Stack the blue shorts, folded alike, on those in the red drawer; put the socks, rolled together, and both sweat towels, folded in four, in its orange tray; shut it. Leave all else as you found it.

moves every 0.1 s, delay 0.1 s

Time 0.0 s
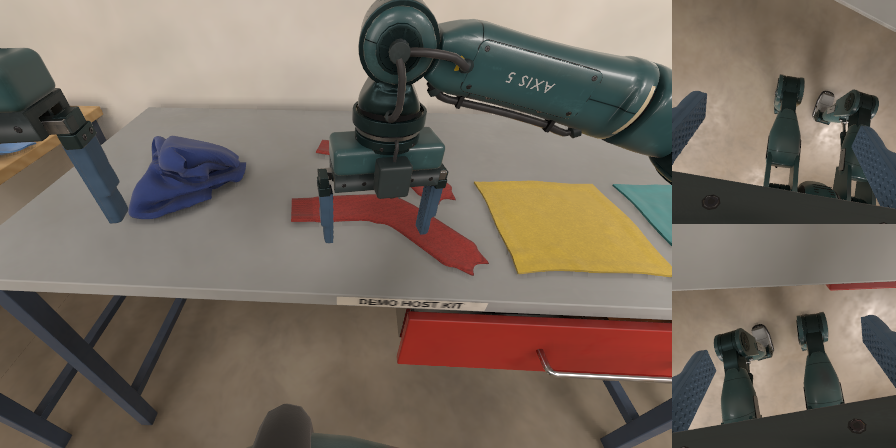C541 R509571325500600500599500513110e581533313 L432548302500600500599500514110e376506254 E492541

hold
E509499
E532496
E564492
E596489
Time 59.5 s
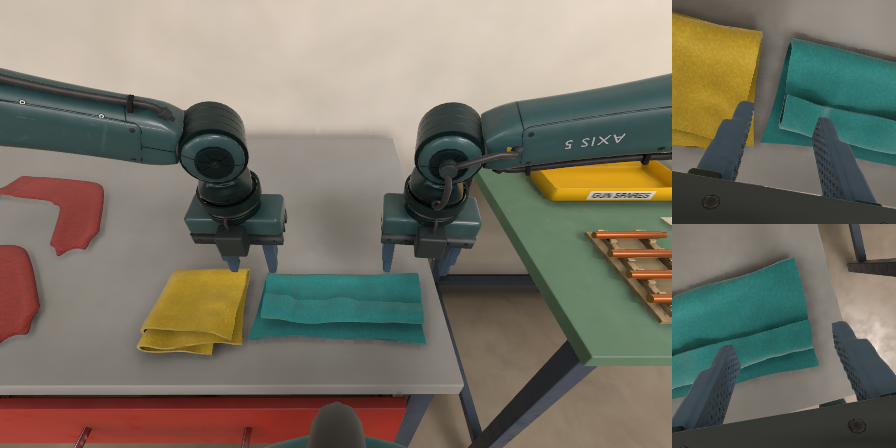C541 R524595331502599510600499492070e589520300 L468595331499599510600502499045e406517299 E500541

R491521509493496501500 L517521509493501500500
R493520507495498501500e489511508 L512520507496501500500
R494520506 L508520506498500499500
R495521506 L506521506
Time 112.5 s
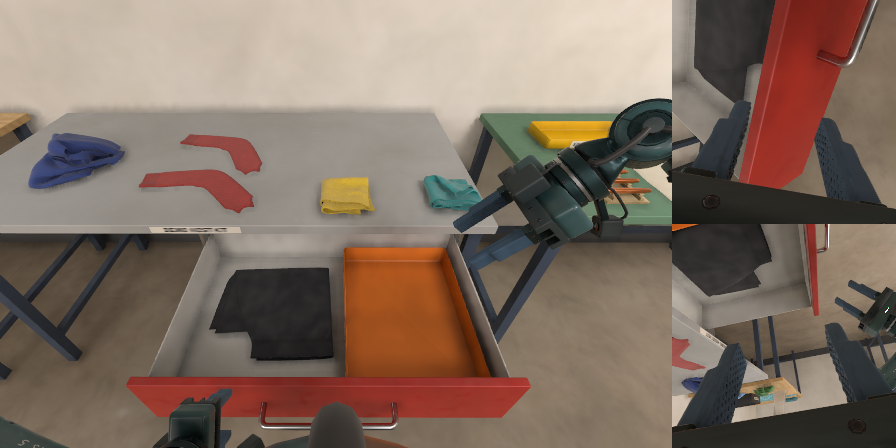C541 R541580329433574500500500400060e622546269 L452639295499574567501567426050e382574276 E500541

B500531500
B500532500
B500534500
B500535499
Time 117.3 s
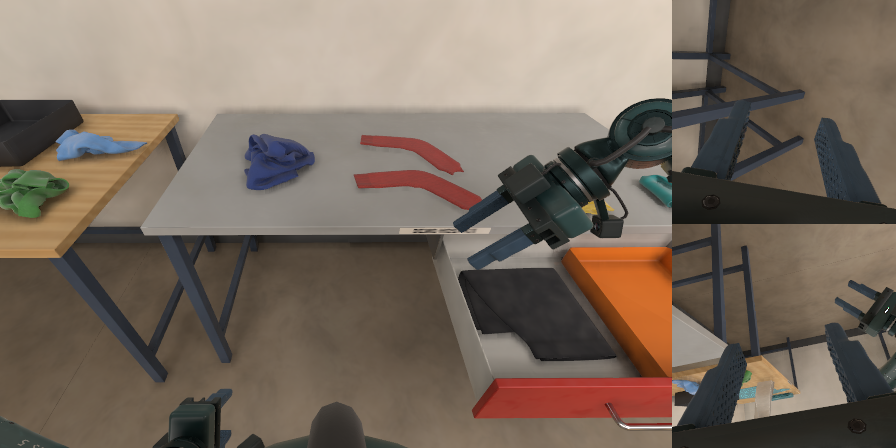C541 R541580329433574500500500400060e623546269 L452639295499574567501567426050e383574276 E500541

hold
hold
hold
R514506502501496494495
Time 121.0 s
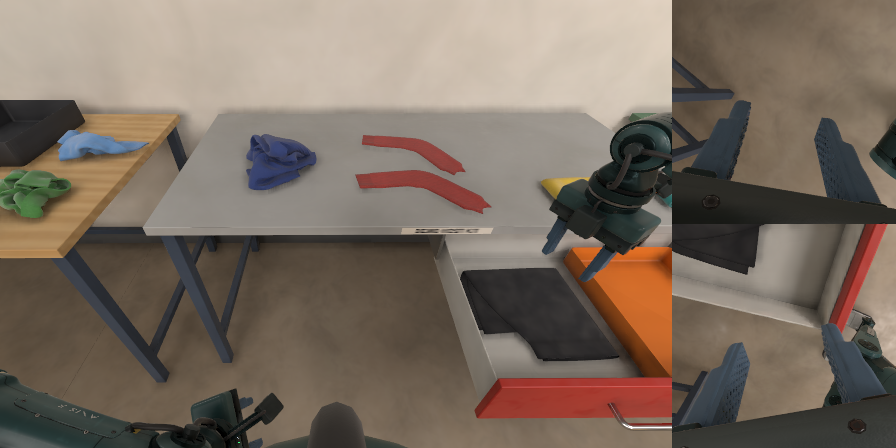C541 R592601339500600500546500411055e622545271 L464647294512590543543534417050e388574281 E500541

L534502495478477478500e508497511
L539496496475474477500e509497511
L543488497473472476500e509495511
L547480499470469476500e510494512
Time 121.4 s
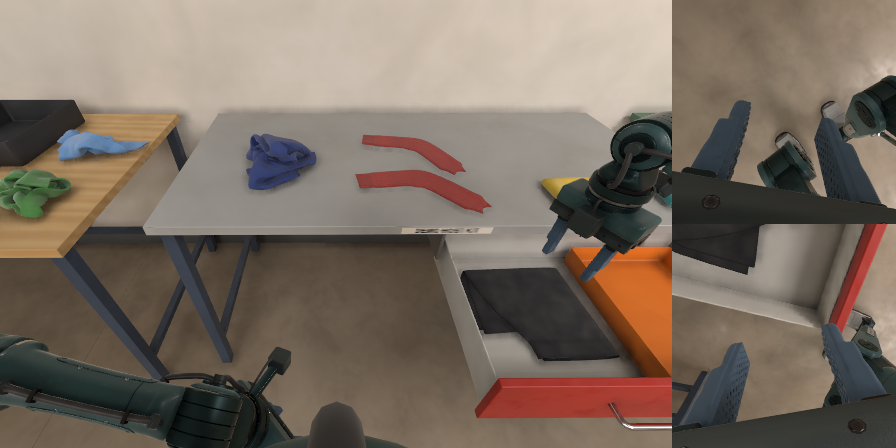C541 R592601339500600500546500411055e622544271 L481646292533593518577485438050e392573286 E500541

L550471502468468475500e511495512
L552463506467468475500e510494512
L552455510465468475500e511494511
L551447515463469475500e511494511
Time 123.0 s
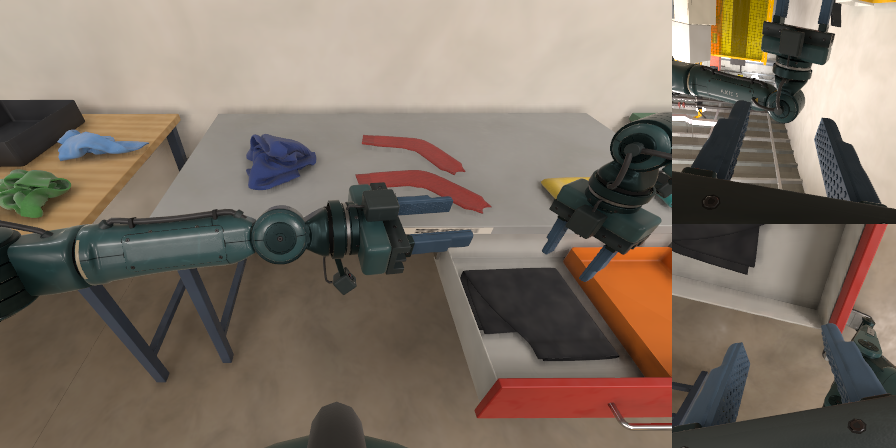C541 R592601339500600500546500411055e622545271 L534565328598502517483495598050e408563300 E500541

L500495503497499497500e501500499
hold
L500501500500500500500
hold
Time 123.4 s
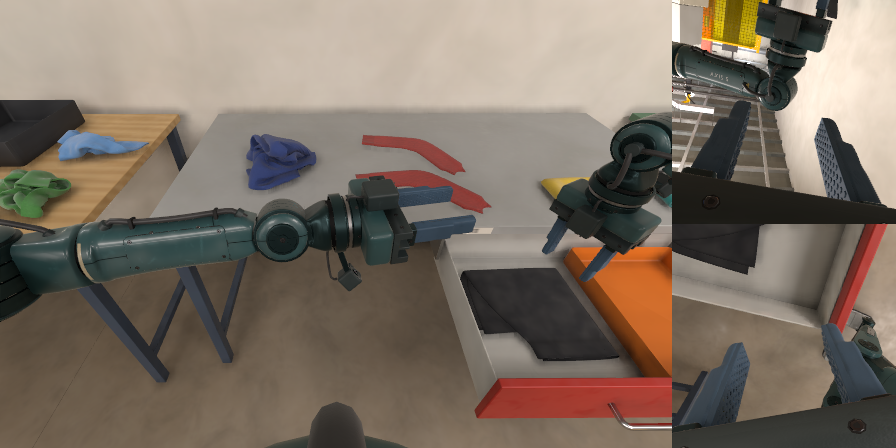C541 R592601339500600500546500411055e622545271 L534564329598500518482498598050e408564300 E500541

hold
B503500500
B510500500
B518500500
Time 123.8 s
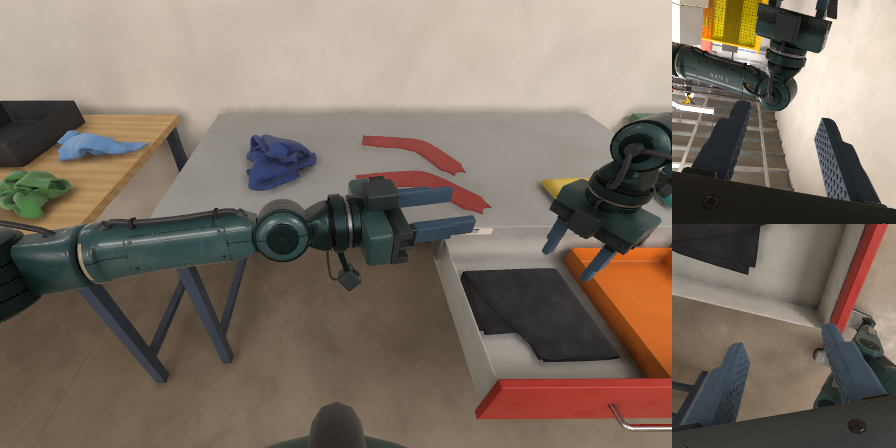C541 R592601339500600500546500411055e622545271 L534564329598500518482498598050e408564301 E500541

B527500501
B535500501
B543500501
B549499500
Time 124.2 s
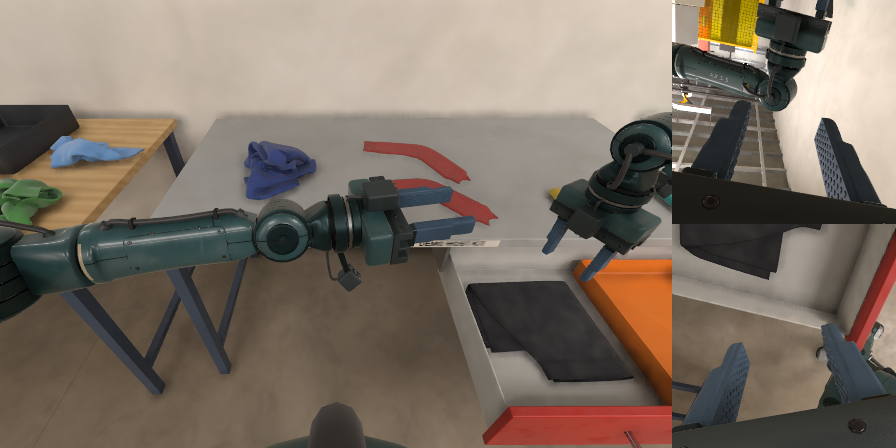C541 R592601339500600500546500411055e622545271 L534564329598500518482498598050e408564301 E500541

B555499500
B559500501
L500500501 B563500501
B566500501
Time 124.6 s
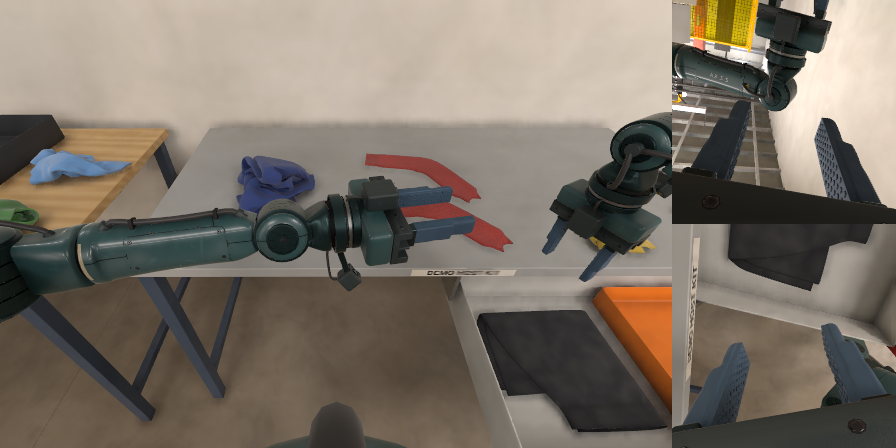C541 R592601339500600500546500411055e622545271 L534564329598500518482498598050e408564300 E500541

B568499501
B569499501
B568500501
B566500501
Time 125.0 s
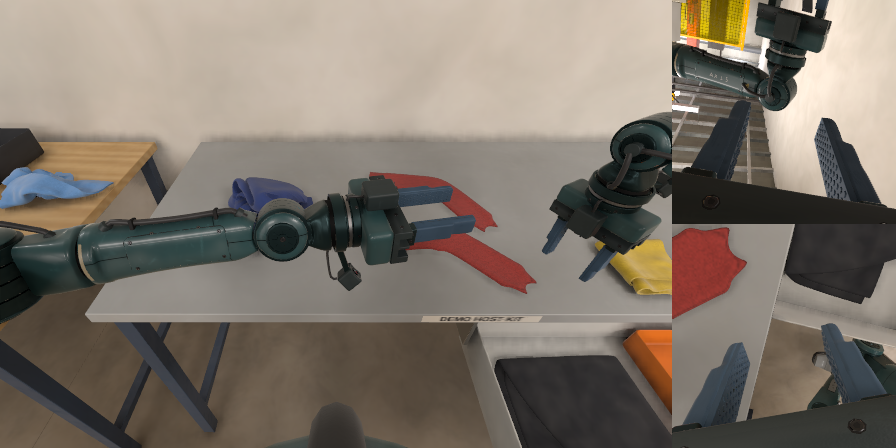C541 R592601339500600500546500411055e622545271 L534564329598500518482498598050e408564300 E500541

R499500500 B563500501
B559499501
B554499501
B549500501
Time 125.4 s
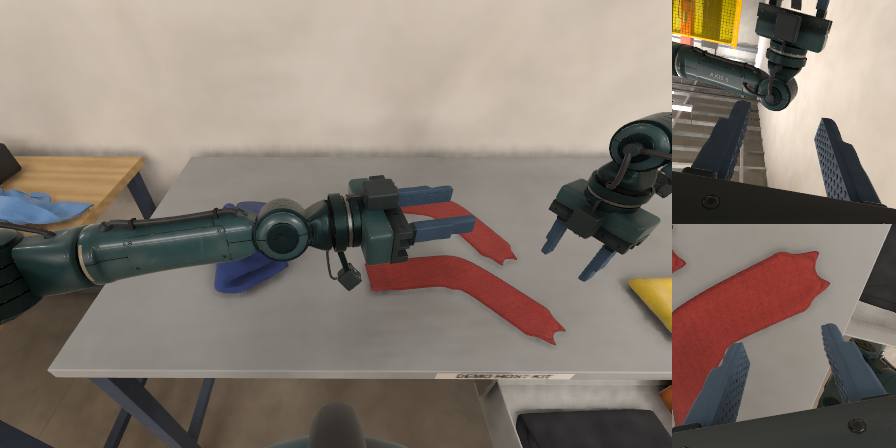C541 R591601339500600500546500411055e622545271 L534564329598500518482498598050e408564300 E500541

B543500501
B535500501
B527500500
B519500500
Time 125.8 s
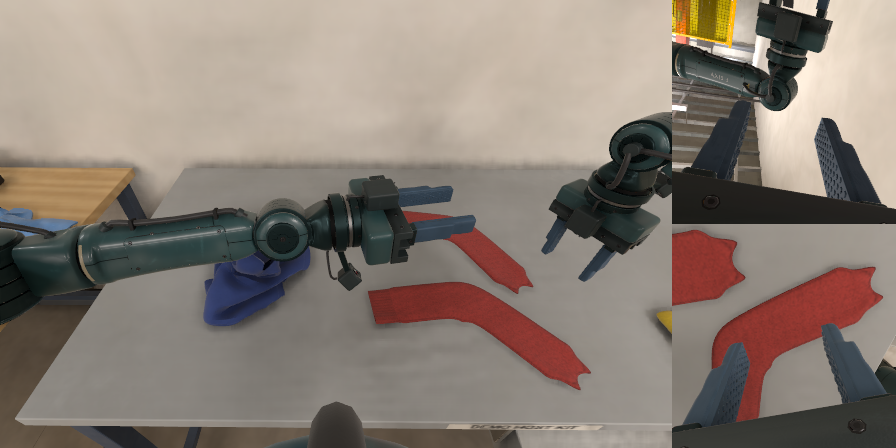C541 R591602339500600500546500411055e622545271 L534564329598500518482498598050e408564300 E500541

B510500500
hold
hold
hold
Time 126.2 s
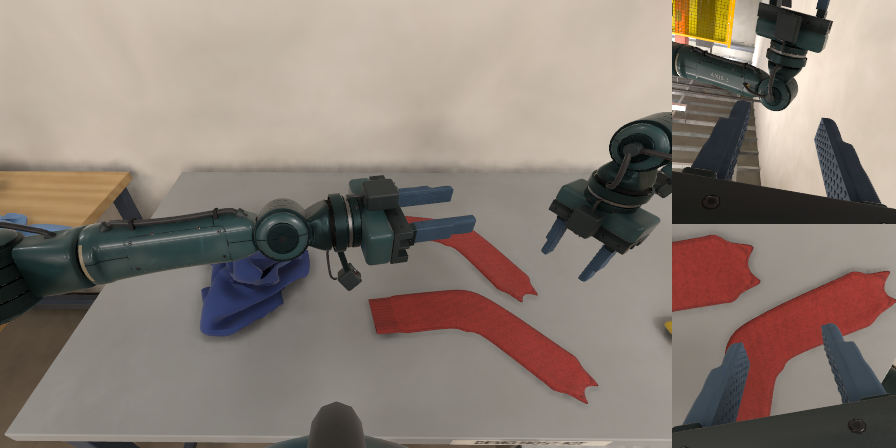C541 R591601339500600500546500411055e622545271 L534564329598500518482498598050e408564300 E500541

hold
hold
hold
hold
R499516516
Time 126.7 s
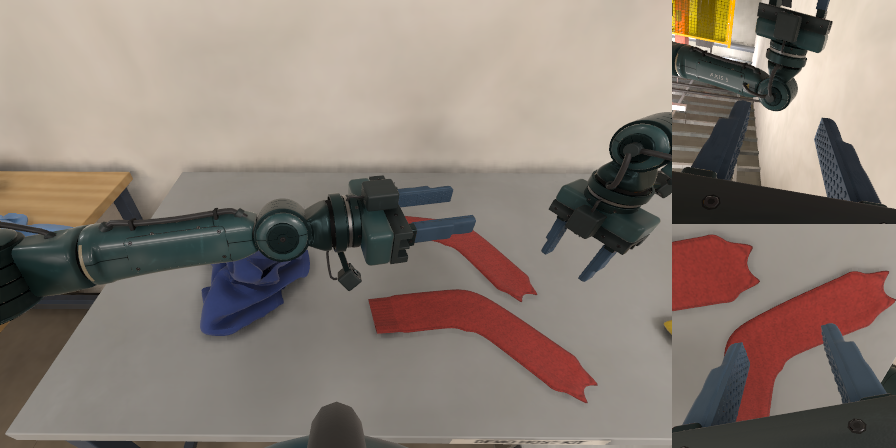C541 R591601339500600500546500411055e622545271 L534564329598500518482498598050e408564300 E500541

R498531531500501500500
R497536534
R497534531500501500500
R498532527501502500500
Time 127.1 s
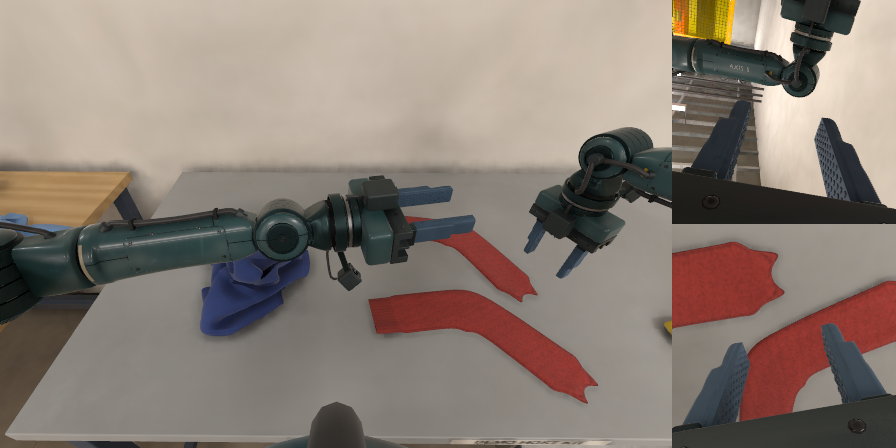C541 R591614351500600499545499411055e614550282 L534564329598500518482498598050e408564300 E500541

R498530523
R498527518501501499500
R498526514
R499524510500501500500
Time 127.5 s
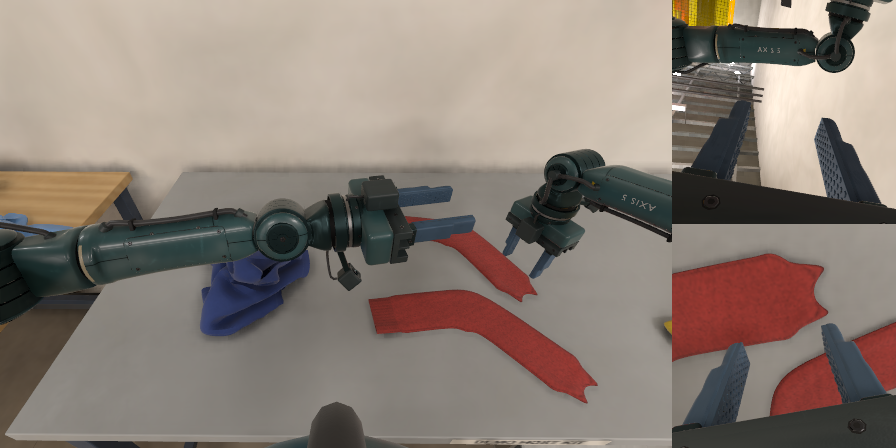C541 R590626360500600500544500410055e606556290 L534564329598500518482498598050e408564300 E500541

R500522507
R499519505
R499516503
R500510502
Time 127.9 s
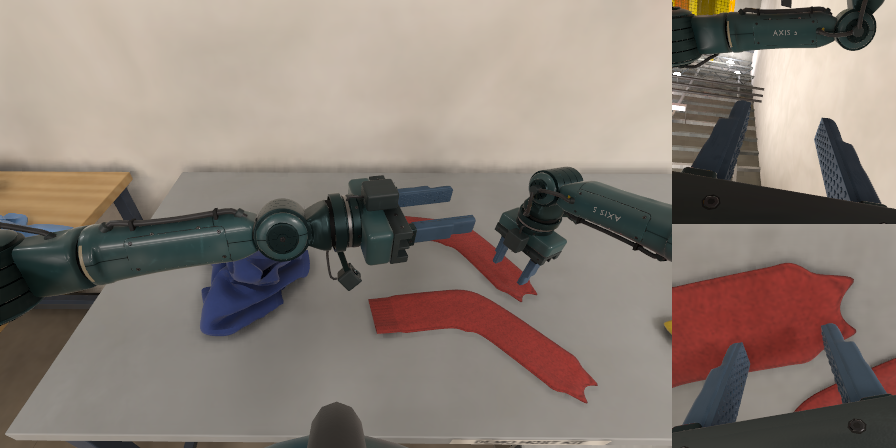C541 R589636363500600500543500410055e601560293 L534564329598500518482498598050e408564300 E500541

hold
hold
hold
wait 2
R501500499
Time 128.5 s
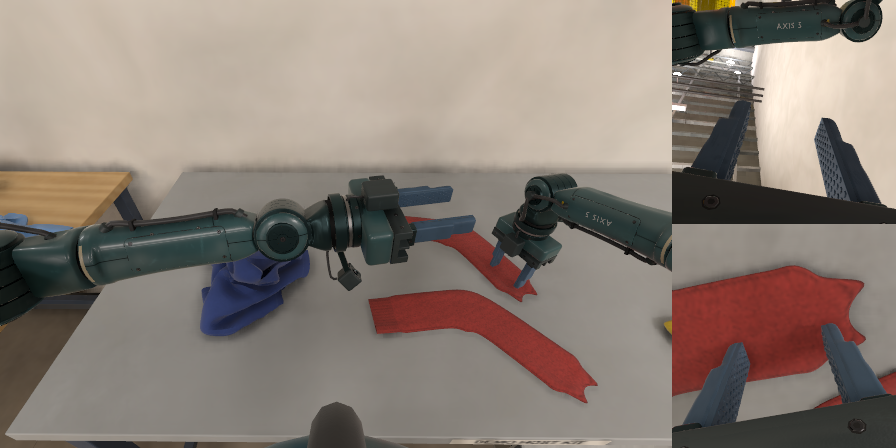C541 R589638364500600500543500410055e601561293 L534564329598500518482498598050e408565300 E500541

hold
R500500500
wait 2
R500500500
R500504500
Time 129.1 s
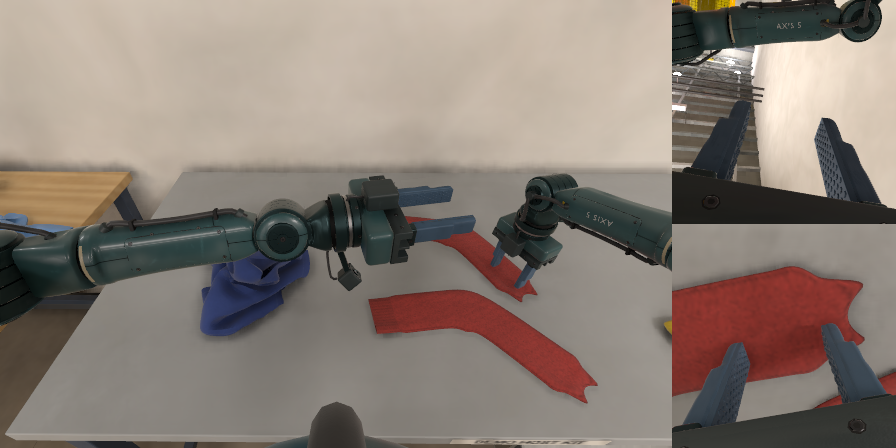C541 R590638363500600500543500410055e601561293 L534564329598500518482498598050e408565300 E500541

R499508500
R499507500
R500505500
R500504499
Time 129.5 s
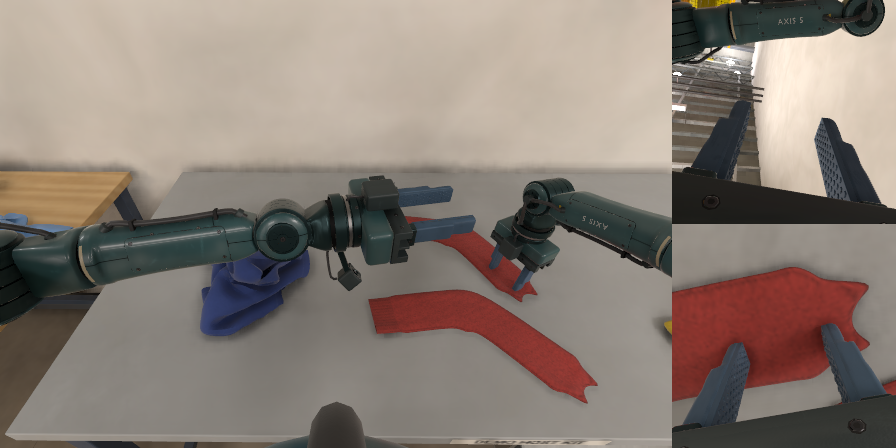C541 R589640364500600500543500410055e600562293 L534564329598500518482498598050e408565300 E500541

R500503499
R500504500
hold
R500504499
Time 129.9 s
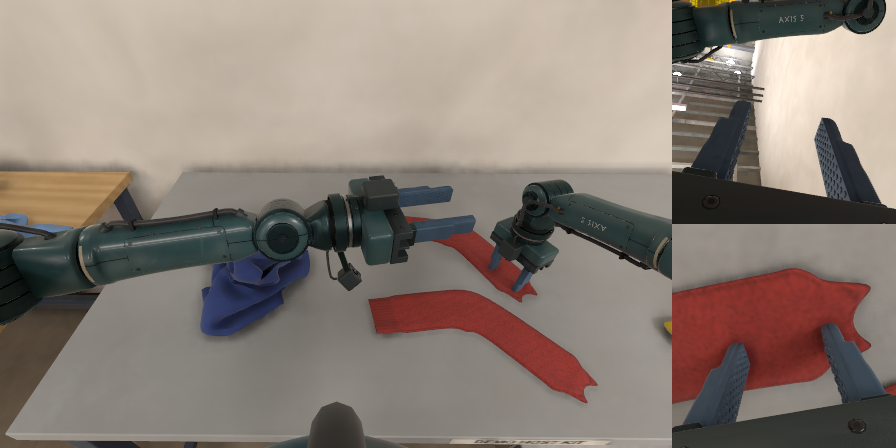C541 R589641364500600500543500410055e600562293 L534564329598500518482498598050e408565300 E500541

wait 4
R500503499500500500490
R500504499500500500490
R500504500500500500490
R500504499500500500490
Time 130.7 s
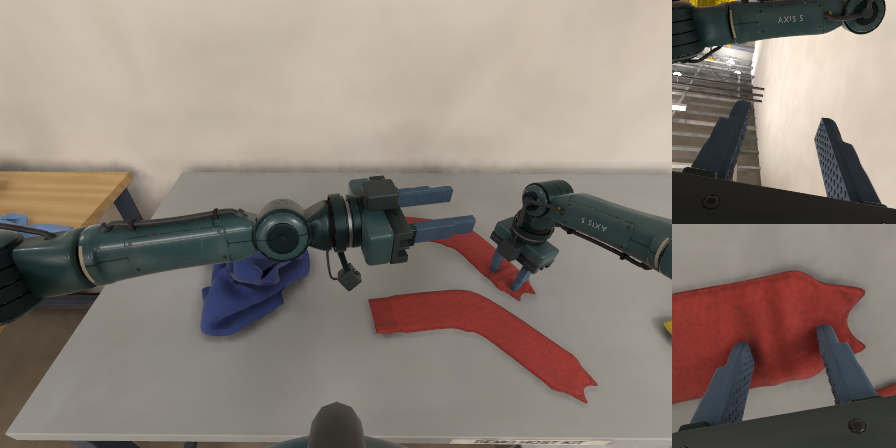C541 R589641364500600500543500410043e600562293 L534564329598500518482498598050e408565300 E500541

R500504499500500500490
R501504499500500500490
hold
hold
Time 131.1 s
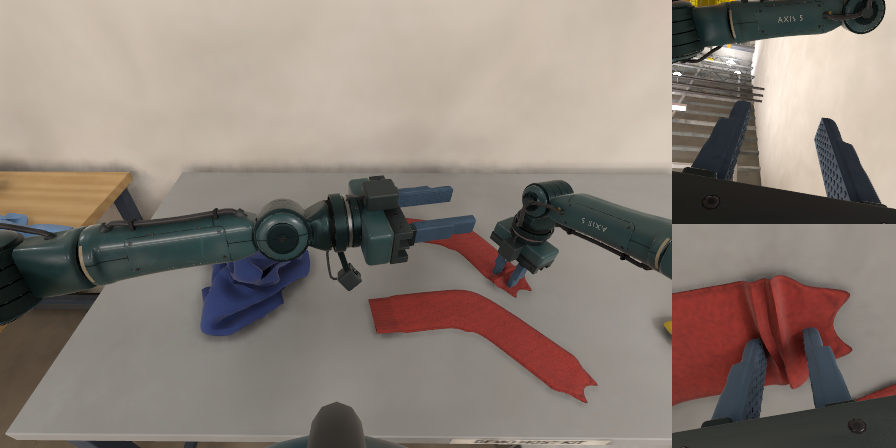C541 R589641364500600501543501410026e600562293 L534564329598500518482498598050e408565300 E500541

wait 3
R500503499499500500503
hold
hold
R500503500500500500497
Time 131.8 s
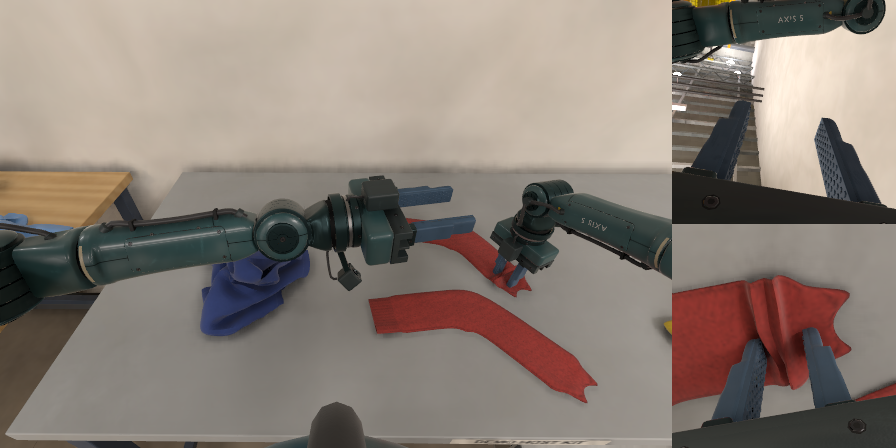C541 R589641364500600500543500410029e600562293 L534564329598500518482498598050e408565300 E500541

hold
hold
R500504499500500500490
R500504499500500500490
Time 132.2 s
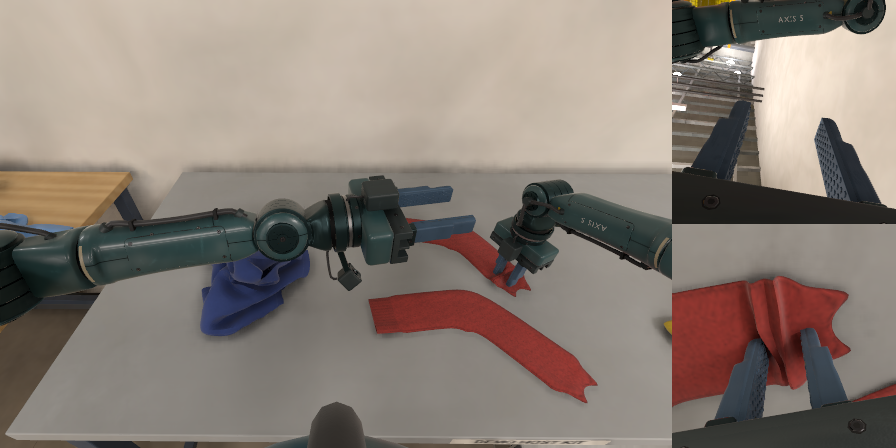C541 R589641364500600501543500410021e600562293 L534564329598500518482498598050e408565300 E500541

R501504499499500500491
R501504499499500500492
R501504499500500500492
hold
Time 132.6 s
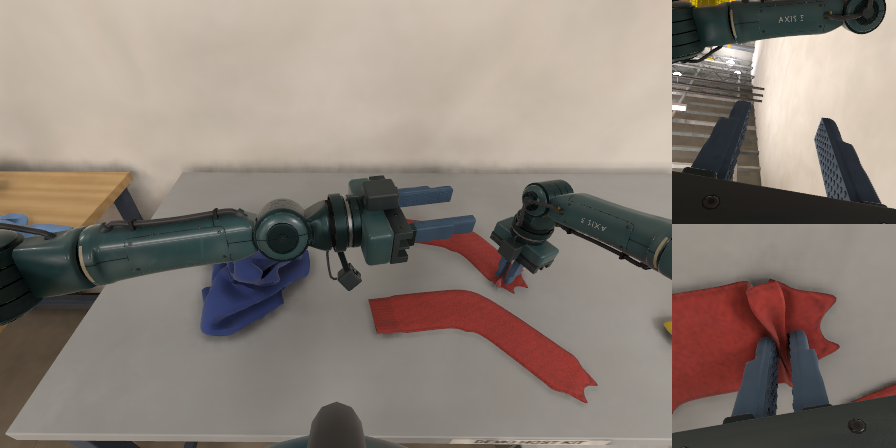C541 R589641364500600500543500410007e600562293 L534564329598500518482498598050e408565300 E500541

R500504499499500500495
hold
hold
hold
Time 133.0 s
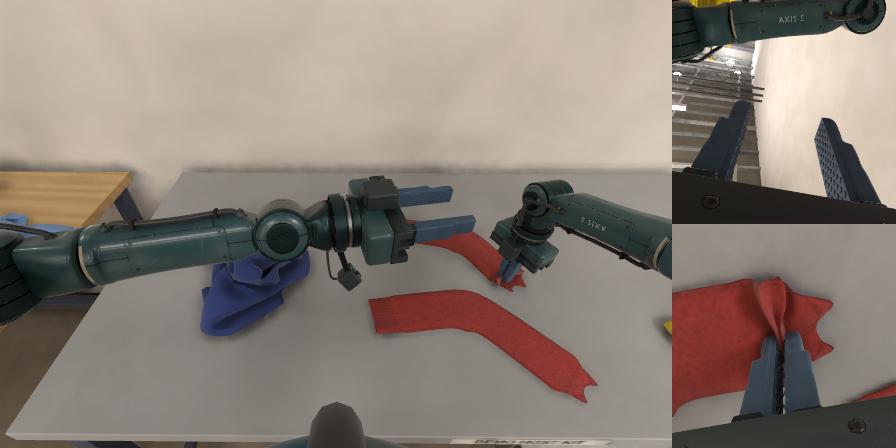C541 R589641364500600500542500409004e600562293 L534564329598500518482498598050e408565300 E500541

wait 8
R500489497500498500500
R499474495500497500500
R498467493500497500500
R496467492
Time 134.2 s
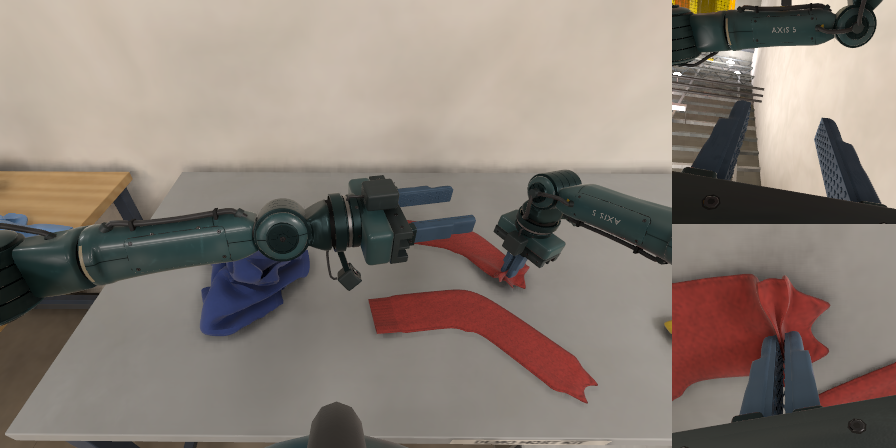C541 R589631362500600500545500411004e604558291 L534564329598500518482498598050e408565300 E500541

R495468491499497501500
R493469489499495501500
R490468486500495500500
R487468483500496500500
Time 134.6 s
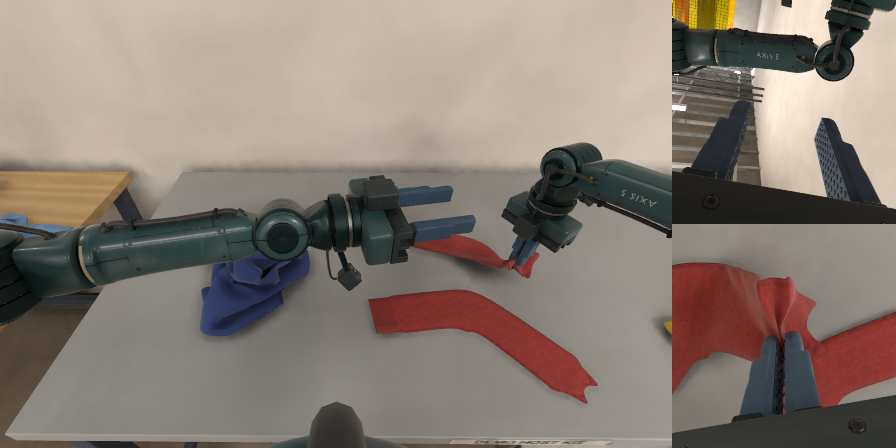C541 R586617357500600500550500414004e610552287 L534564329598500518482498598050e408565300 E500541

R486471480500495500500
R488476479499495500500
R492485478499495500500
R495495476499495501500
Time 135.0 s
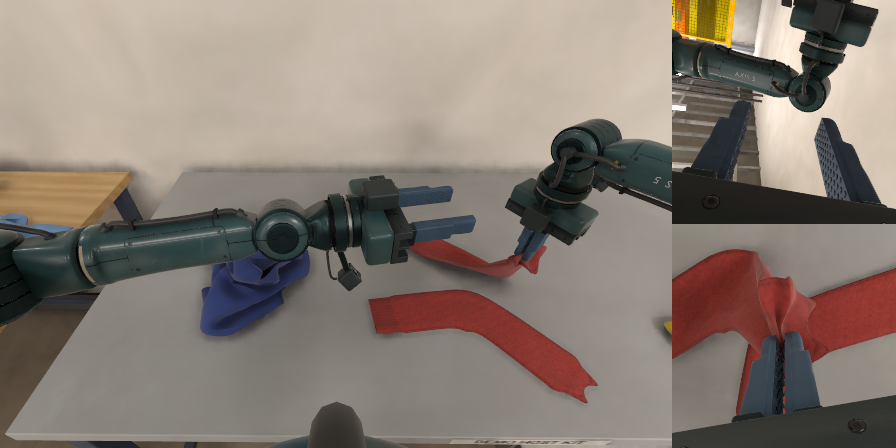C541 R581607347500600500557500418004e615548281 L534564329598500518482498598050e408565300 E500541

R498505473500496501500
R500512471500496500500
R500517470499496500500
R500520471499496500500
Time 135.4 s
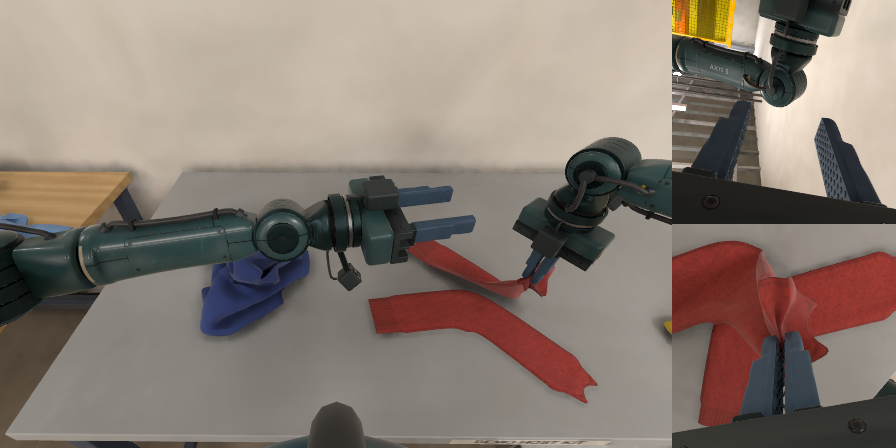C541 R580611335500600500562500421004e621549273 L534564329598500518482498598050e408565300 E500541

R502522474500496500500
R504523477
R508525480500498500500
R512526483
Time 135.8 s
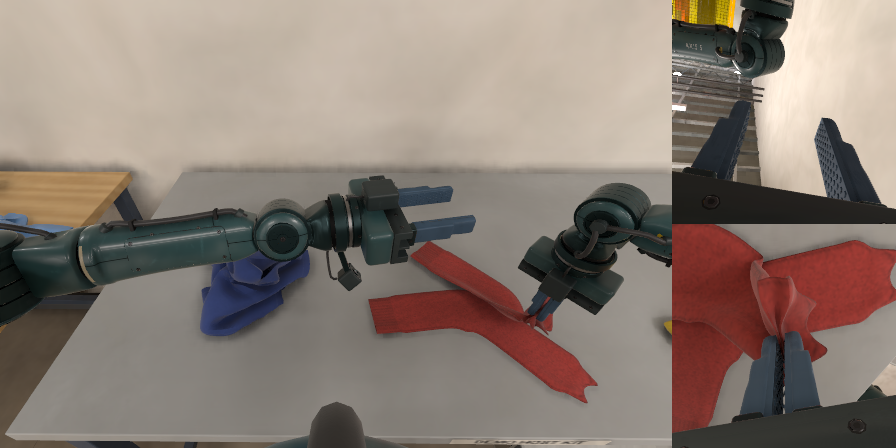C541 R583623323500600500565500424004e625550265 L534564329598500518482498598050e408565300 E500541

R513528485500499500500
R512529487
R510530489
R507528491
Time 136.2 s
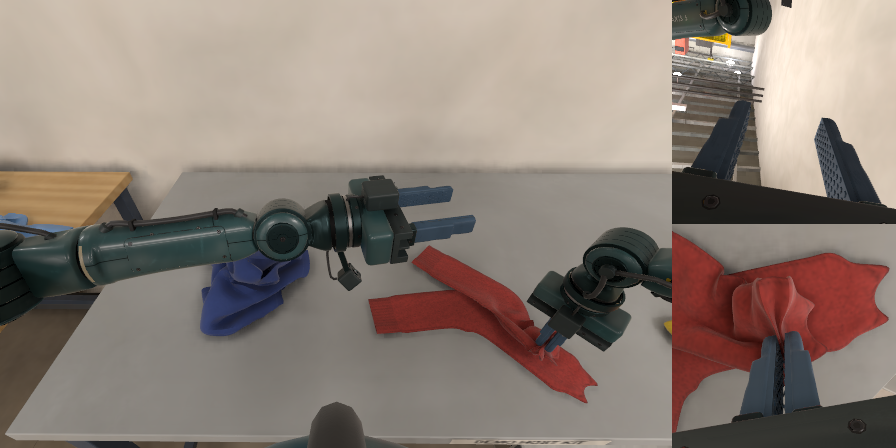C541 R587634318500600500565500424004e626553260 L534564329598500518482498598050e408565300 E500541

R504517495
R501505498500499500500
hold
R499500500
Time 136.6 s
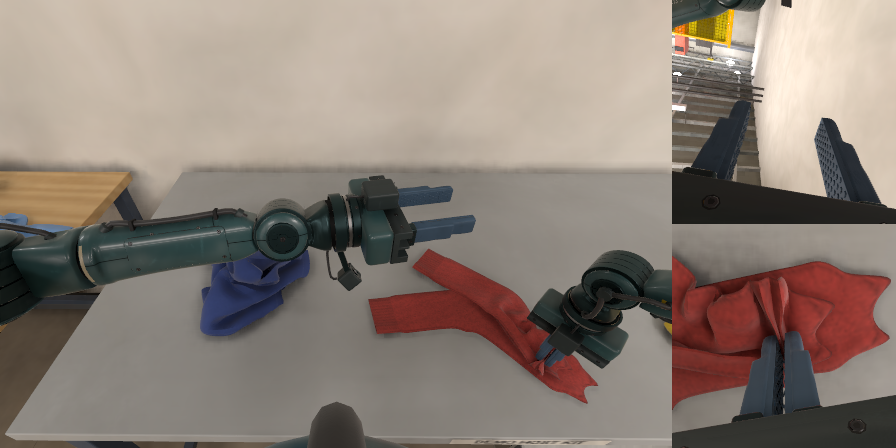C541 R588639317500600500566500425004e626554260 L534564329598500518482498598050e408565300 E500541

hold
R501499500500500500540
R502496499500500501540
R502495498500500501540
R501498499500501500540
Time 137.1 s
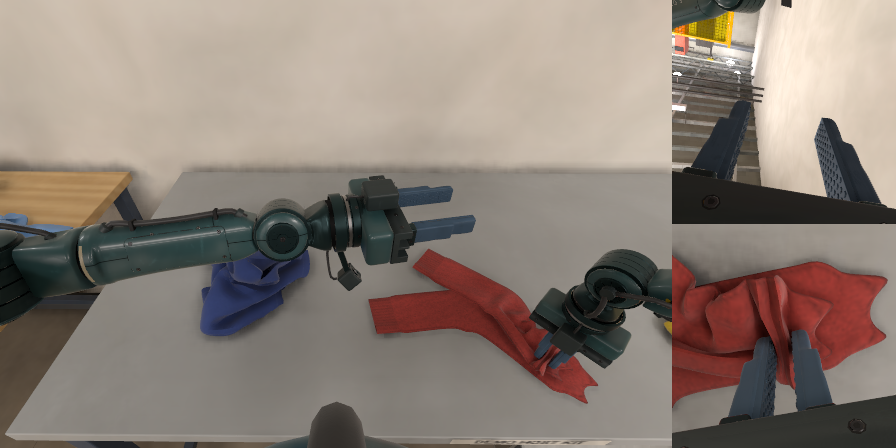C541 R589637317499600500566500425023e627553259 L534564329598500518482498598050e408565300 E500541

R500500500500501500539
R500500500500500500500
hold
hold
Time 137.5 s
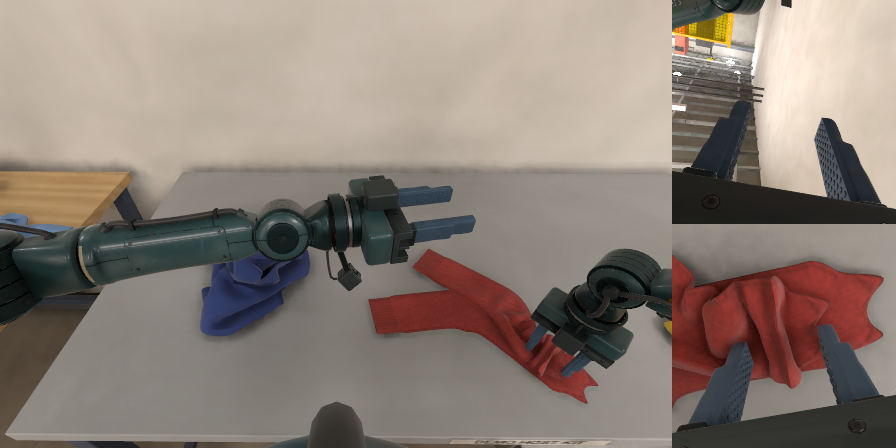C541 R589637316499600500565500424059e627553259 L534564329598500518482498598050e408565300 E500541

hold
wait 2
R500500500500500500486
R501500498
R502500497500500499500
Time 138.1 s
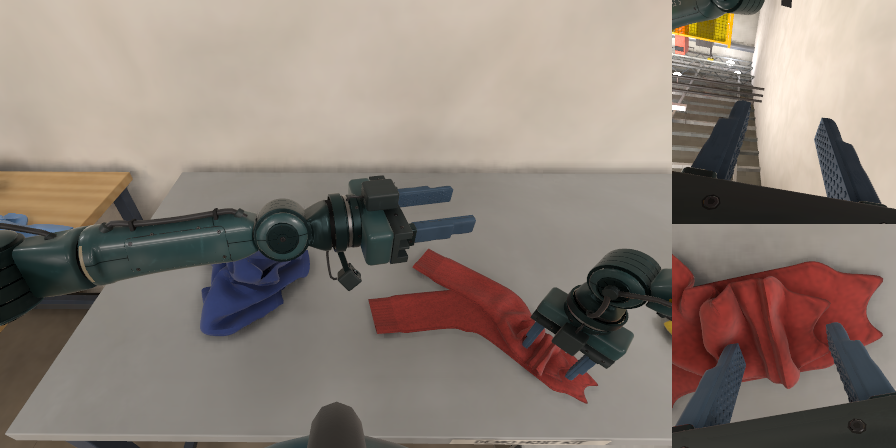C541 R589637316499600500565500424054e627553258 L534564329598500518482498598050e408565300 E500541

R502501497
R502503498
R501506499
R500508500
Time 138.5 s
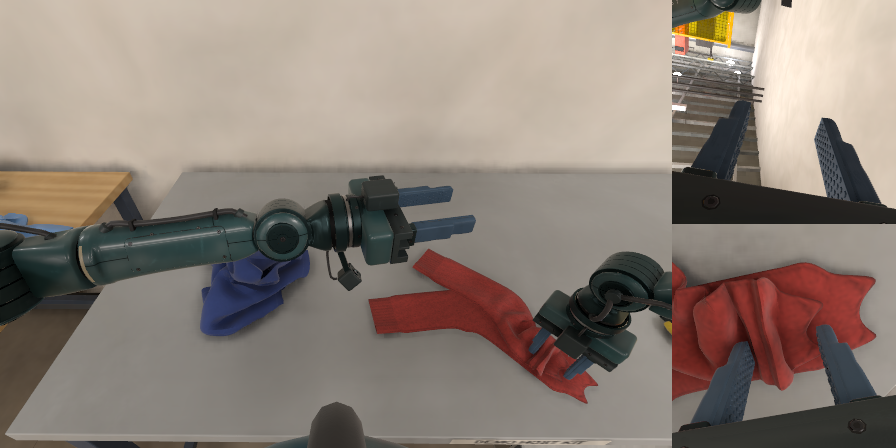C541 R590638315500600500565500424048e627553258 L534564329598500518482498598050e408565300 E500541

R500507500
R500505500
R500504499
hold
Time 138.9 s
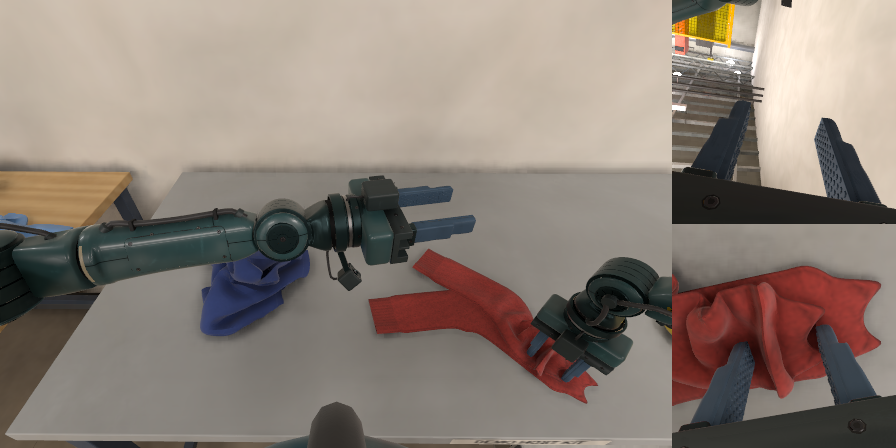C541 R590640316500600500565500424048e627554259 L534564329598500518482498598050e408565300 E500541

hold
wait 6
R500504499499500500490
R500504499499500500490
R500503499499500500490
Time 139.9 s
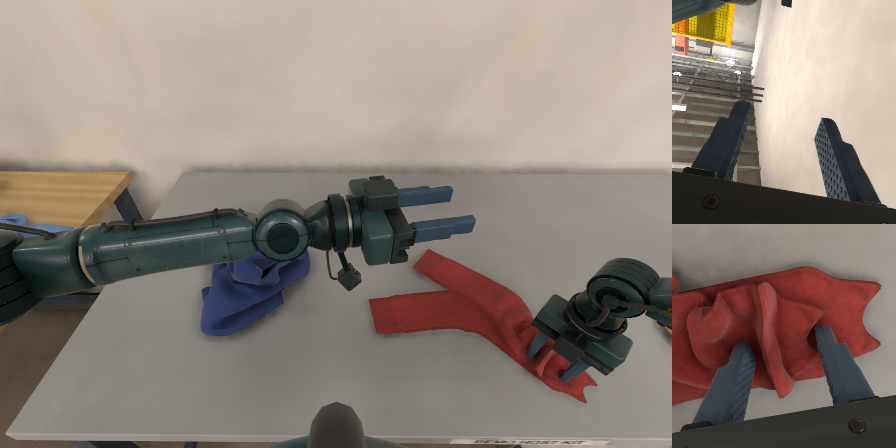C541 R590640316500600501565501424038e627554259 L534564329598500518482498598050e408565300 E500541

R501504498499500499490
R501504498499500499490
R501504498499500500494
hold
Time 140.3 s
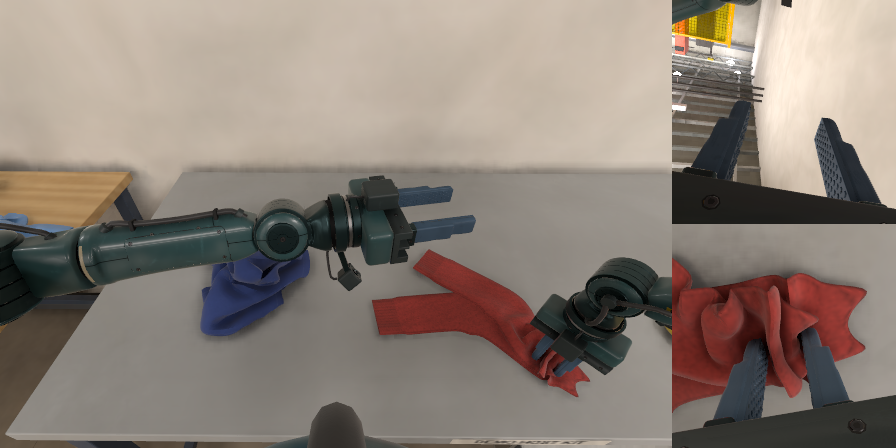C541 R590640316500600501566501424023e627554259 L534564329598500518482498598050e408565300 E500541

hold
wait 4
R501504498499500499490
R501504498499500499490
R501504498499500500490
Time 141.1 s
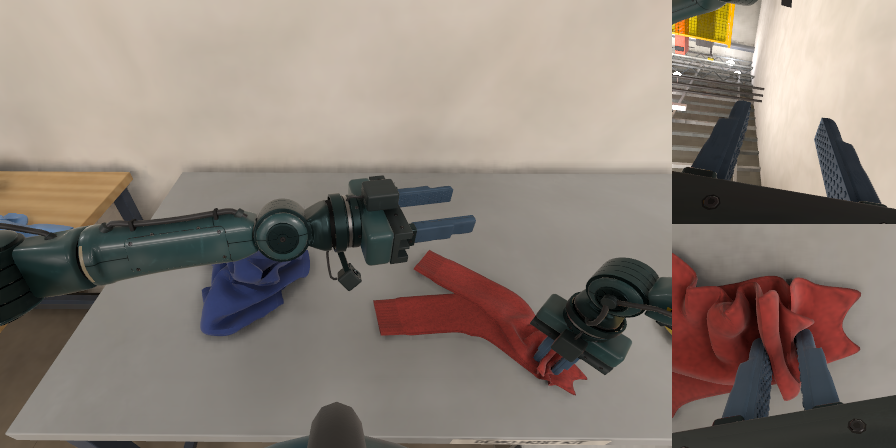C541 R590640316500600501566501424013e627554259 L534564329598500518482498598050e408565300 E500541

R502504498499500500493
R502504498499500499495
hold
hold
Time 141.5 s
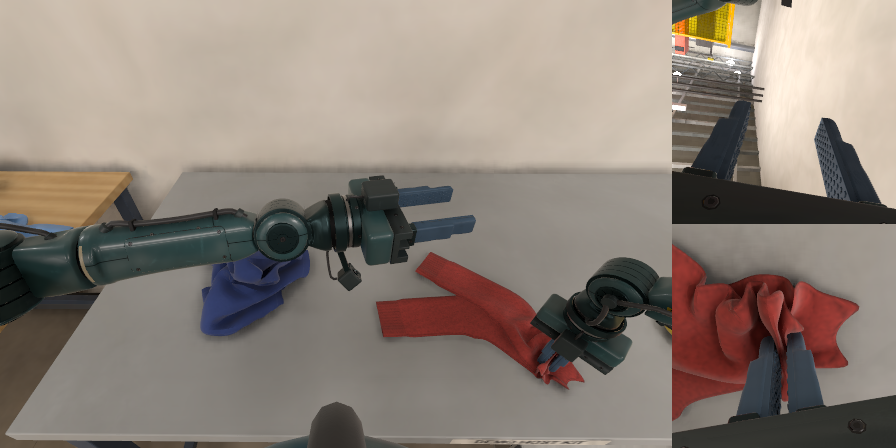C541 R590640316500600501566501425006e627554259 L534564329598500518482498598050e408565300 E500541

hold
hold
R501503498
R501504498
R501504498499500500500
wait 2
R499490500499501500500
R498477502499502500500
R496470505499503499500
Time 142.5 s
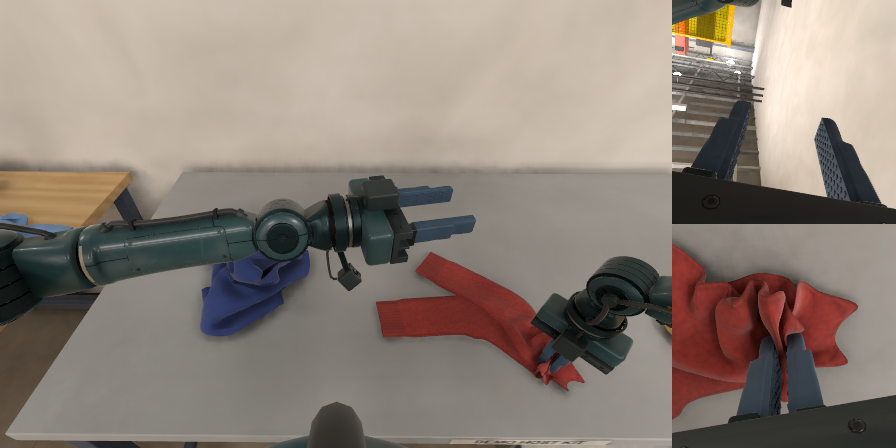C541 R589637316500600500565500424006e627552258 L534564329598500518482498598050e408565300 E500541

R495469505499503499500
R494470506500503500500
R494471506500503500500
R493471508499504500500
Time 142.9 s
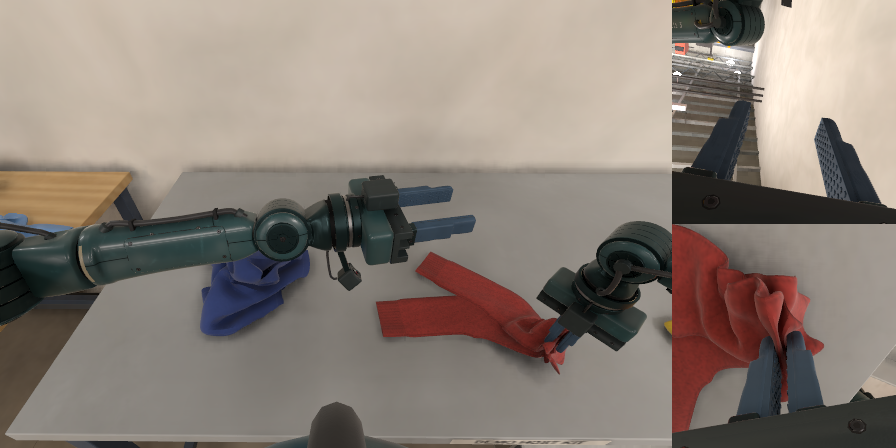C541 R587623318500600500561500421006e627550258 L534564329598500518482498598050e408564300 E500541

R493471509499505500500
R492472510500505500500
R491472510500506500500
R490472510500506500500
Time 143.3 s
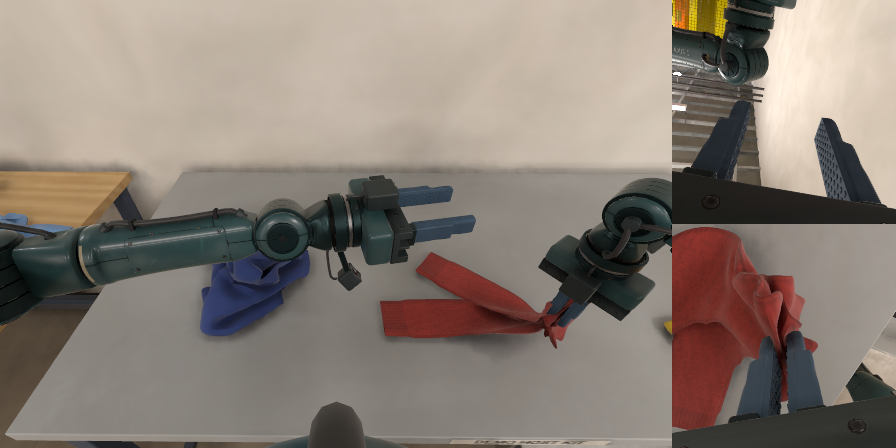C541 R583610322500600499555499417006e626548262 L534564329598500518482498598050e408564300 E500541

R489472511500506500500
R489473511500506500500
R488473510500505500500
R488473509500505500500e494491514
